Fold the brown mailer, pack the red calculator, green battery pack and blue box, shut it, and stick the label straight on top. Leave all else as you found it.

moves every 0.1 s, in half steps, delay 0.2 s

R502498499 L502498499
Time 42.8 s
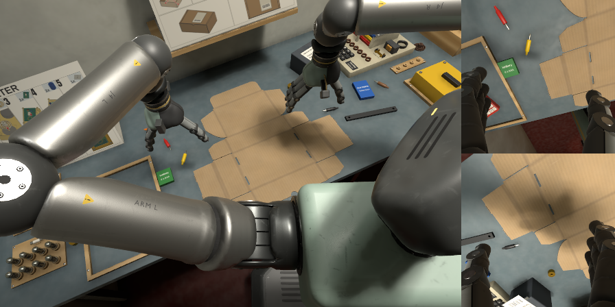C559 R545653379500600499400500501126t500425645i523574647m500574647r477574647e611566343 L448646350500600501600500499126t500576645i523426647m500426647r477426647e434560276

hold
R503500498
Re499496506 L502498496e496494505
Re500492507 Le493490507
Re499492510 Le491490508
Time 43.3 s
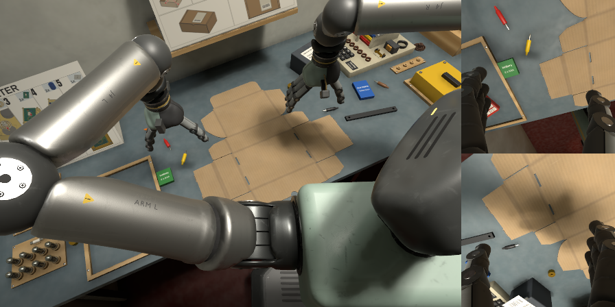C559 R545653379500600499400500501126t500425645i523574647m500574647r477574647e611566343 L448646350500600501600500499126t500576645i523426647m500426647r477426647e434560276

R501502497e499492510 Le489490509
Re497488511 L502500499e490486511
Re499486513 Le489482512
Re500486514 L502500496e487482513
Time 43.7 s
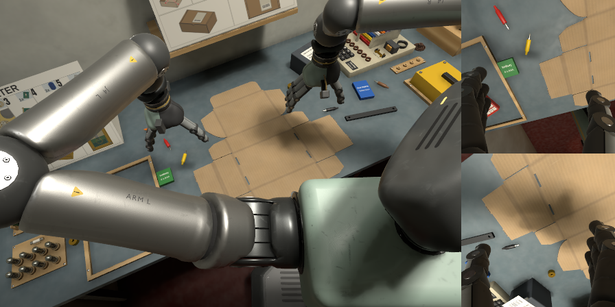C559 R545653379500600499400500501126t500425645i523574647m500574647r477574647e611564345 L448646350500600501600500499126t500576645i523426647m500426647r477426647e432558277

Re500484514 Le485480514
Re498482515 Le486478516
Re498482515 Le486478516
Re497482514 Le486478516
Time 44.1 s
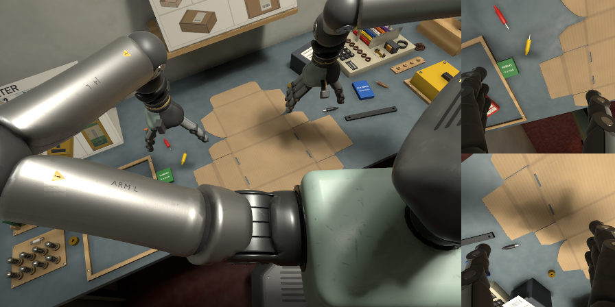C559 R545653379500600499400500501126t500425645i523574647m500574647r477574647e611560348 L448646350500600501600500499126t500576645i523426647m500426647r477426647e429554279

Re497482514 Le487478517
Re497484514 L502498496e487478517
Re495484515 Le489478516
Re494482513 Le490478518
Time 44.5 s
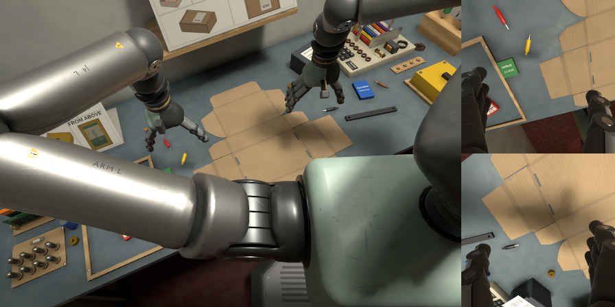C559 R545653379500600499400500501126t500425645i523574647m500574647r477574647e611556351 L448646350500600501600500498126t500576645i523426647m500426647r477426647e426549282

Re494484513 Le490478518
Re494484513 Le490480518
Re493484511 Le488480519
Re493484511 Le491480520
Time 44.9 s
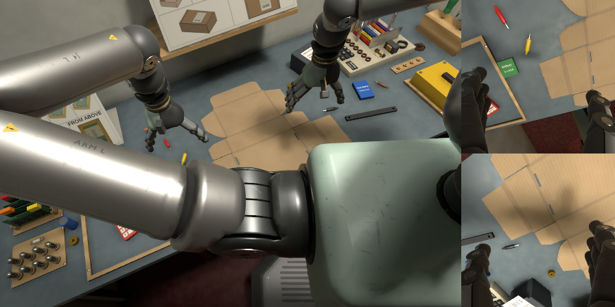C559 R545653379500600499400500501126t500425645i523574647m500574647r477574647e610552354 L448646350500600501600500499126t500576645i523426647m500426647r477426647e424544286

Re493486511 L502498496e491480520
Re492484510 L502496496e493480519
R503498498e494488509 Le493484516
Re494490506 Le494488513
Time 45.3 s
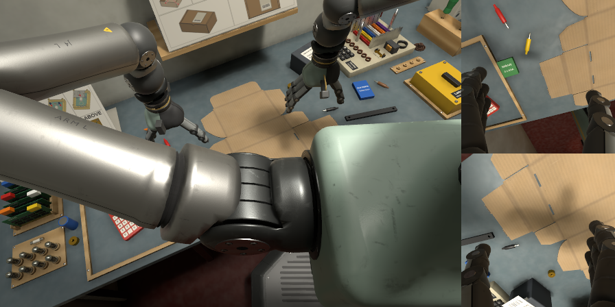C559 R545653379500600499400500501126t500425645i523574647m500574647r477574647e609548356 L448646350500600500600500499126t500576645i523426647m500426647r477426647e422539289

Re496492505 Le496490512
hold
R502496499e495496503 Le498494508
hold
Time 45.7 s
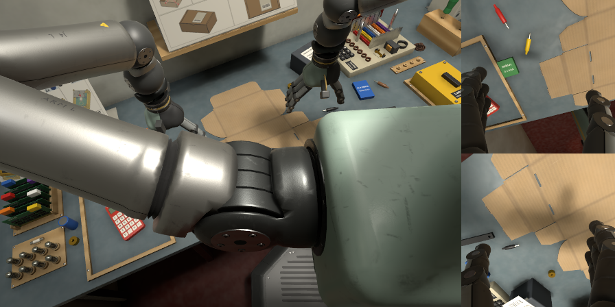C559 R545653379500600499400500501126t500425645i523574647m500574647r477574647e609546357 L448646350500600501600500499126t500576645i523426647m500426647r477426647e420536292

hold
hold
hold
hold
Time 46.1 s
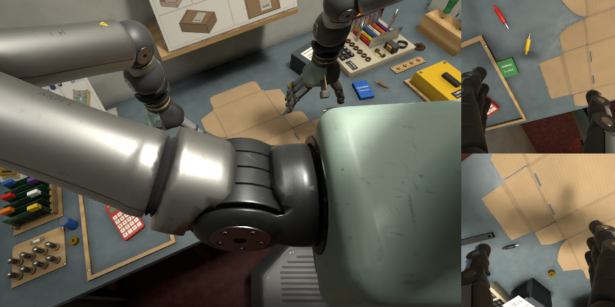C559 R545653379500600499400500501126t500425645i523574647m500574647r477574647e608545358 L448646350500600501600500499126t500576645i523426647m500426647r477426647e420535293

L501496497 B496498508
B488495522
B479491538
B472487550
B467484561
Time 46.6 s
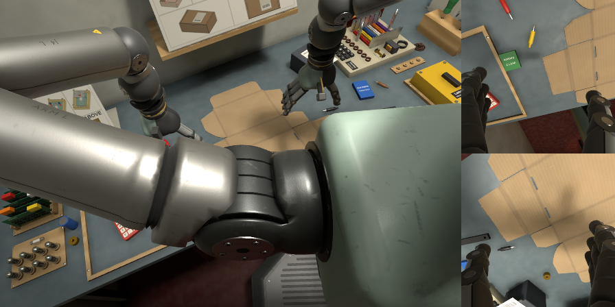C559 R543653378500600498400500498126t500425645i523574647m500574647r477574647e606545357 L446646345500600500600500502126t500576645i523426647m500426647r477426647e420535286

B464482566
B464482566
L504498502 B466483562
B471486555
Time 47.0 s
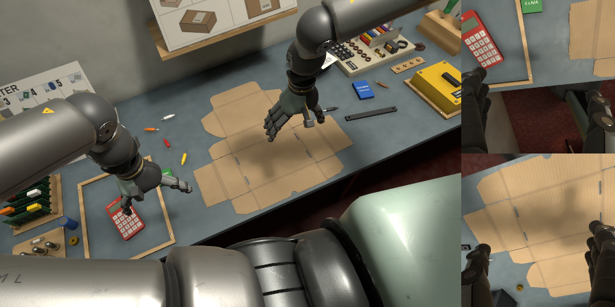C559 R527652355501600499402500478126t500425645i523574647m500574647r477574647e595545351 L440646304500600501598500522126t500576645i523426647m500426647r477426647e424535247

B477489544
B484493530
B493497513
hold
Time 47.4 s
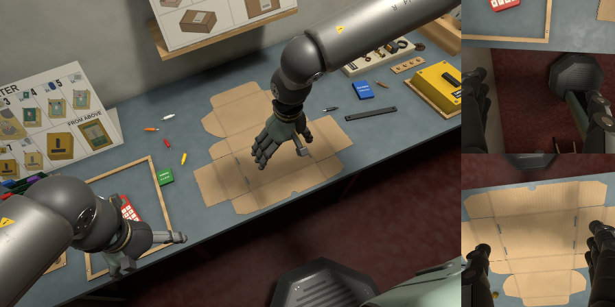C559 R519652338501600499407500463126t500425645i523574647m500574647r477574647e586545343 L440646275500600501593500537126t500576645i523426647m500426647r477426647e435535213

hold
hold
hold
hold
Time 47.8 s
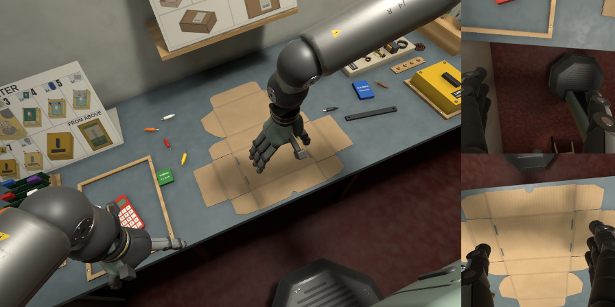C559 R518653338501600499407500462126t500425645i523574647m500574647r477574647e584545342 L440646273500600501593500538126t500576645i523426647m500426647r477426647e436535209

hold
hold
hold
hold
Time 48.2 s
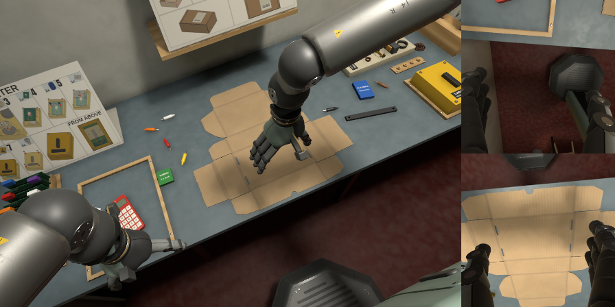C559 R518652337501600499407500462126t500425645i523574647m500574647r477574647e585545342 L440646272500600501593500538126t500576645i523426647m500426647r477426647e437535209

hold
Li500496498r500496498
Li500487494r500487494
Li500480490r500480490
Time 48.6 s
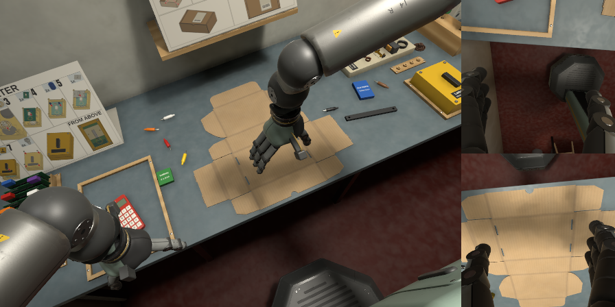C559 R518653337501600499407500462126t500425645i523574647m500574647r477574647e585545342 L440646273500600501593500538126t500576645i523426647m500426647r477426647e437535209

Li500477485r500477485
Li500483487r500483487
hold
Li500492493r500492493
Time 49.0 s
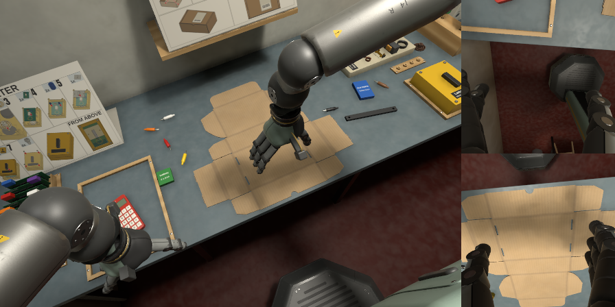C559 R518653337501600499407500462126t500425645i523574647m500574647r477574647e585545342 L440646273500600501593500538126t500576645i523404635m500426647r477404635e437535209

hold
Li500496496r500496496
L502498499500498500500
L499498498502494499500
L496500498502486499500
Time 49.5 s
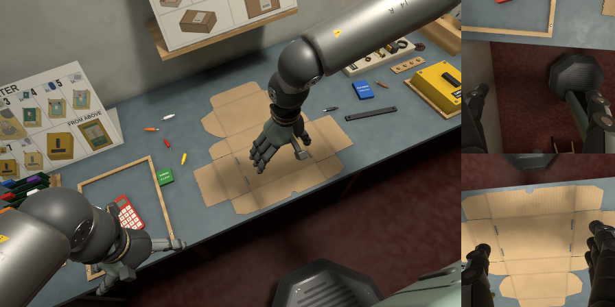C559 R518653337501600499407500462126t500425645i523574647m500574647r477574647e585545342 L440646273500600501593500538126t500576645i523398629m500426647r477398629e437535209

L493500497503478498500
L491500496505472497500i500499500r500499500
L489502497506464494500
L489506497505458492500
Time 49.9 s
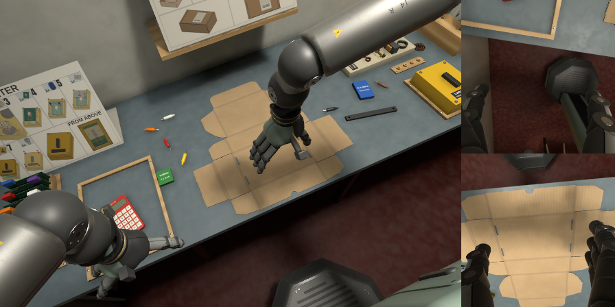C559 R518653337501600499407500462126t500425645i523574647m500574647r477574647e585545342 L439646273501600502588498547126t500576645i523398629m500426647r477398629e436536207

L487508499505452490500e491536475
L489510502504446488500e489544471
L492514503505442485500e490548473
L494518506504438483500e490552473
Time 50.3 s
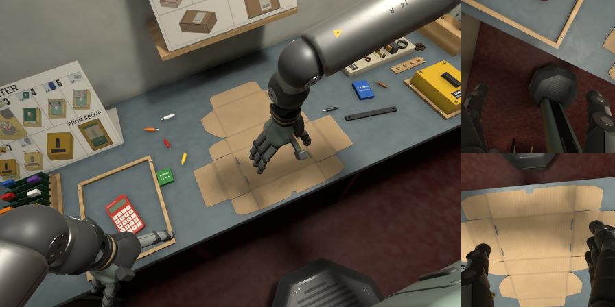C559 R518653337501600499407500462126t500425645i523574647m500574647r477574647e585545342 L436648273506600508569490572126t500576645i523397629m500426647r477397629e435542201

L496520509503436482500e490558480
L502524515501434478500e489564486
L507526522500432474500e489570493
L513528528498434471500e488570500
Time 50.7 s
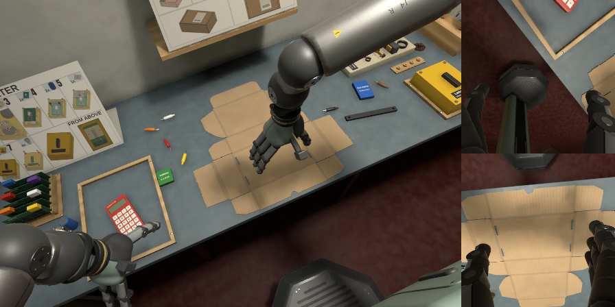C559 R518653337501600499407500462126t500425645i523574647m500574647r477574647e585545342 L434652275514598515527481594126t500576645i523397629m500426647r477397629e433553195

L518530536495436470500e486570508
L524530542490436469500e485572521
L528528549487438468500
L533526553484440467500
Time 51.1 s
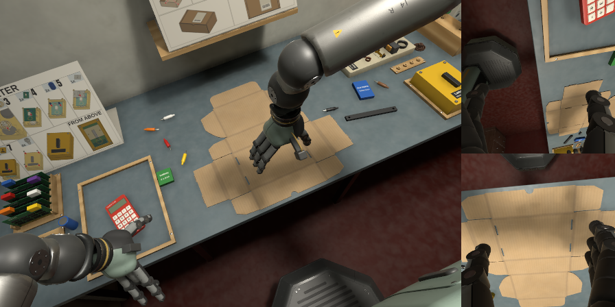C559 R518653337501600499407500462126t500425645i523574647m500574647r477574647e585545342 L436658281526594524473483595126t500576645i523397629m500426647r477397629e431567194

L536522558483444468500e490558544
L537516559481448469500e489544554
L540510567478448472500e489538566
L540510564475452475500e491532569
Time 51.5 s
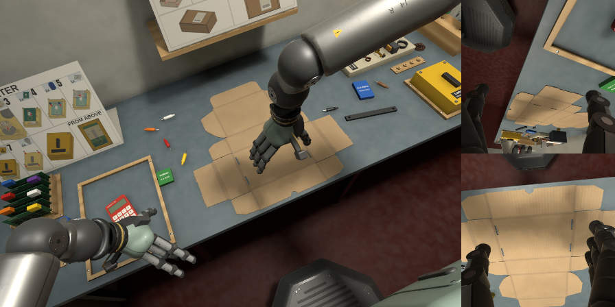C559 R518653338501600499407500462126t500425645i523574647m500574647r477574647e585545342 L443664293537589527432506574126t500576645i523397629m500426647r477397629e429581202

L535504560475458478500e495520567
L533498560474460481500e495512574
L529494557474462485500e496504573
L527492554474464488500e500498571
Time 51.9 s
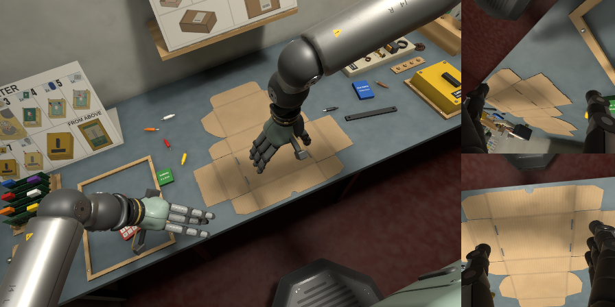C559 R518653338501600499407500462126t500425645i523574647m500574647r477574647e585545342 L451667307545585527415532541126t500576645i523397629m500426647r477397629e427587216

L522488550474466493500e503494569
L517486546476468496500e504488563
L513484539477472498500e505478561
L508482535481474500500e505478553
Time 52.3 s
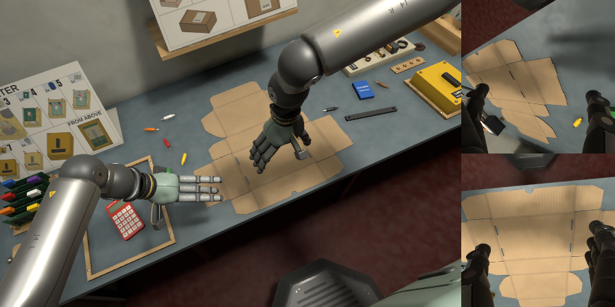C559 R518653337501600499407500462126t500425645i523574647m500574647r477574647e585545342 L456665320547586522412546508126t500576645i523397629m500426647r477397629e427587231

L506482532484474501500e505482546
L504484526485478502500e508480540
L502484522488482503500e507480538
L500484519490484504500e506482532
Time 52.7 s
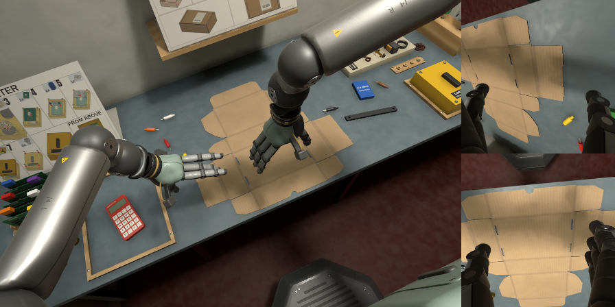C559 R518653338501600499407500462126t500425645i523574647m500574647r477574647e585545342 L458662327544588519413547485126t500576645i523397629m500426647r477397629e428582242

L500488514492488503500e507486526
L501492509495492503500e506488520
L503492505497494502500
L503494501
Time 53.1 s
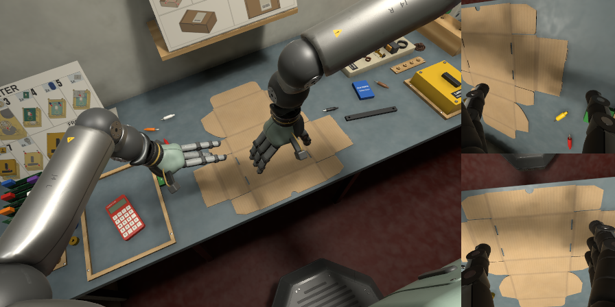C559 R518653337501600499407500462126t500425645i523574647m500574647r477574647e585545342 L457659333540590516416543468126t500576645i523397629m500426647r477397629e429578248

hold
hold
hold
hold
hold
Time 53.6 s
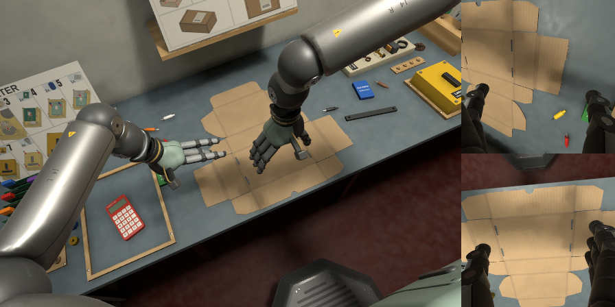C559 R518653337501600499407500462126t500425645i523574647m500574647r477574647e585545342 L457659333539591516416542465126t500576645i523397629m500426647r477397629e429577249

L506496499
hold
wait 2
R505504508t500503500i500497500m500497500r500497500 L503500498t500497500m500503500
R508512516t500506500i500494500m500494500r500494500 L503504498499500503500t500493500m500507500
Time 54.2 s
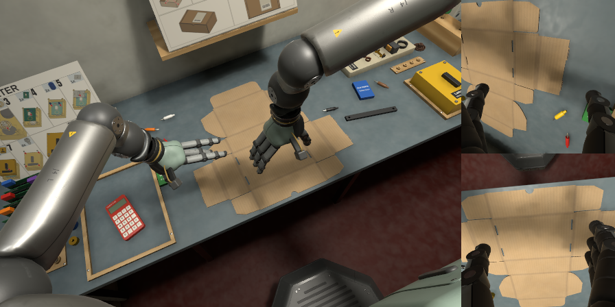C559 R518653337501600499407500462126t500425645i523574647m500574647r477574647e585545342 L458659333539591516416542465126t500576645i523397629m500426647r477397629e429577249

R510514520t500509500i500491500m500491500r500491500 L503506498t500490500m500510500
R510514520t500511500i500490500m500490500r500490500 L504506500498500504500t500489500m500511500
R509514518t500510500i500489500m500489500r500489500 L504506500499500506500t500490500m500511500
R509514518t500508500i500489500m500489500r500489500 L504506500t500492500m500511500
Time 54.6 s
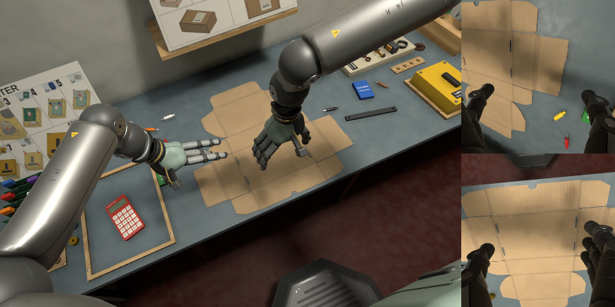C559 R519655341501600499407500462117t500432645i523566647m500566647r477566647e585546343 L458660333538591515416541465116t500568645i523397629m500434647r477397629e429577249

R510514520t500506499i500489499m500489499r500489499 L503506498499500503500t500494500m500511500
R510514520t500506499i500489499m500489499r500489499 L502506499498500504500t500495500m500511500
R509514518t500506500i500489500m500489500r500489500 L503506498t500494499m500511498
R509512518t500507499i500489500m500489500r500489500 L504506500500500504500t500493499m500511494
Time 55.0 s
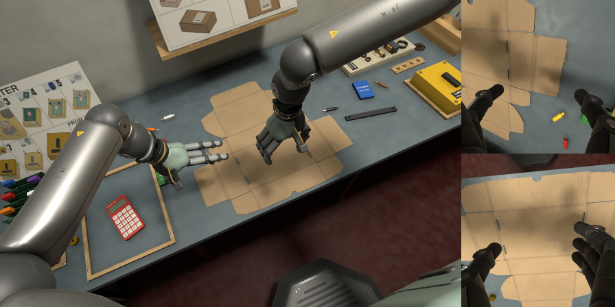C559 R521659345501600499407500462094t500441645i523553647m500553647r477553647e586548344 L458662333535592514415538465094t500559646i523397629m500447647r477397629e429578250

R509512518t500509499i500489500m500489500r500489500 L503506498500500504500t500492499m500511489
R509514518t500510500i500495500m500495500r500495500 L503506498498500504500t500491500m500511487
R508514521t500510500i500495500m500495500r500495500 L503506498498500504500t500491497m500511489
R508512521501500502500t500510500i500496500m500496500r500496500 L504506500t500491494m500510493
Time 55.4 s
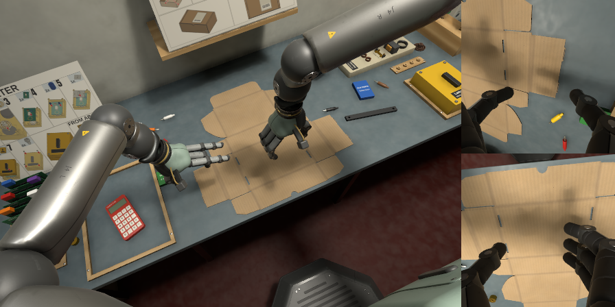C559 R522662350501600499407500462074t500449645i523540646m500540646r477540646e587551345 L458663333533593514414536464072t500552645i523397629m500462639r477397629e430578251

R509514518t500510500 L504506500499500503500t500491491m500504497
R509514518t500502500i500497500m500497500r500497500 L504506500498500504500t500491488m500503499
R509512518t500511499i500492499m500492499r500492499 L504506500498500504500t500490488m500502500
R509512518t500502500i500499500m500499500r500499500 L503506498500500504500t500490492
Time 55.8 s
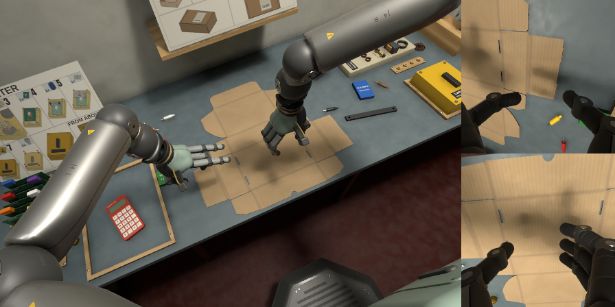C559 R523666354500600499407500462060t500459645i523536646m500536646r477536646e588553346 L458665333531594513413533464051t500540639i523397629m500472630r477397629e430579252

R510514520t500504500i500499500m500499500r500499500 L502506499500500504500t500494498m500502499
R509514518t500500501i500503501m500503501r500503501 L502506499499500503500t500497503i500503502m500511496r500503502
R509514518 L504506500498500504500t500504501i500501500m500501500r500501500
R509514518 L504506500t500500499i500499499m500499501r500499499
